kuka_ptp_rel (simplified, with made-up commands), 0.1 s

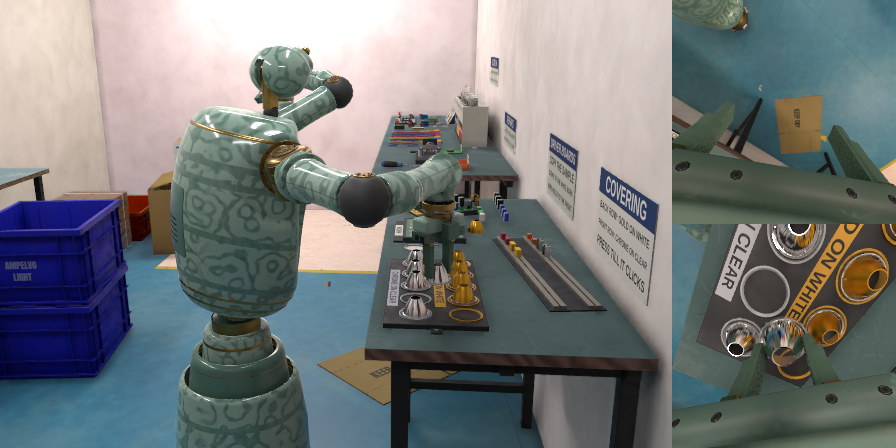R joints 123 88 -110 130 -125 109 -100, 376 -386 94, 0 -1 -100, 96 29 0, 42. L joints 126 1 73 109 22 120 24, 289 543 272, 0 0 -100, 0 100 0, 110. Torso joints 226. Base. Camera -267 -1584 564, 31 91 -26, 94 -33 -2

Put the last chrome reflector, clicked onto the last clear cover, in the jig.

R: PTP_REL {A1 -1.34, A2 -0.67, A3 -0.44, A4 2.42, A5 -0.52, A6 -1.52, A7 3.40}
R: GRIP(35.9)
